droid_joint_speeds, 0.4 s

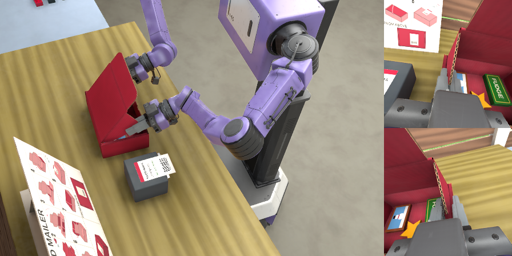R joints 79 39 56 117 -163 -92 146, 526 -127 888, 92 1 -39, 1 -100 1, 20. L joints 71 36 65 114 -163 -94 140, 527 99 887, 92 -1 -39, -1 -100 -1, 6. Torso joints 799. Base. Camera 735 991 2044, -27 -56 -78, -93 35 7

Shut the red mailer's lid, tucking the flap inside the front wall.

[0.07, 0.18, 0.01, 0.40, 0.33, -0.09, -0.14, 0.79, 0.00, 0.00, 0.00, 0.00, 0.00, 0.00, 0.00, 1.00, 0.000, 0.000, 0.000, 0.000]
